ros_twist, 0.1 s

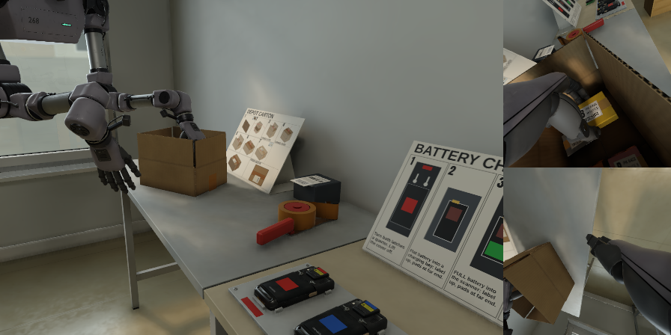R 443 -109 192, -36 92 -14, 13 -10 -99, 30, tips 56 104 74, 30 143 97, 5 154 102, -20 144 97, -44 122 85. L 460 190 112, -18 -12 -98, -97 18 16, 49, tips 15 -14 125, 23 -78 125, 5 -77 125, -12 -43 56, -28 -40 51. Base. Camera 1167 -918 434, -36 89 -26, 93 38 1

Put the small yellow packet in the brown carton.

right_twist: {linear: {x: 0.000, y: 0.000, z: 0.000}, angular: {x: 0.00, y: 0.00, z: 0.00}}
right_gripper: {position: 0.030}
right_thumb: {thumb_x: 0.000, thumb_y: 0.000, thumb_z: 0.000}
right_index: {index_x: 0.000, index_y: 0.000, index_z: 0.000}
right_middle: {middle_x: 0.000, middle_y: 0.000, middle_z: 0.000}
right_ring: {ring_x: 0.000, ring_y: 0.000, ring_z: 0.000}
right_little: {little_x: 0.000, little_y: 0.000, little_z: 0.000}
left_twist: {linear: {x: 0.000, y: -0.010, z: -0.186}, angular: {x: -0.15, y: 0.25, z: -0.07}}
left_gripper: {position: 0.034}
left_thumb: {thumb_x: 0.000, thumb_y: 0.000, thumb_z: 0.000}
left_index: {index_x: 0.000, index_y: 0.000, index_z: 0.000}
left_middle: {middle_x: 0.000, middle_y: 0.000, middle_z: 0.000}
left_ring: {ring_x: 0.000, ring_y: 0.000, ring_z: 0.000}
left_little: {little_x: 0.000, little_y: 0.000, little_z: 0.000}
cmd_vel: {linear: {x: 0.000, y: 0.000}, angular: {z: 0.00}}
